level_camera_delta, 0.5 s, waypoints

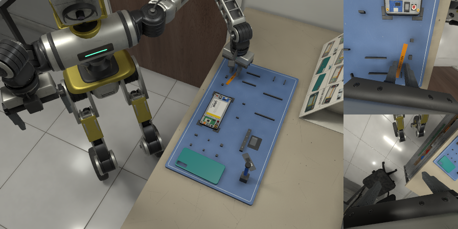R -347 677 450, 0 100 0, 92 0 40, 110. L 215 1020 873, 0 100 0, -78 0 62, 20. Base. Camera 1059, -3 83 55, 100 4 0

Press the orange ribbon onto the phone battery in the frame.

R500500500 L500509500500500500500 B500500499
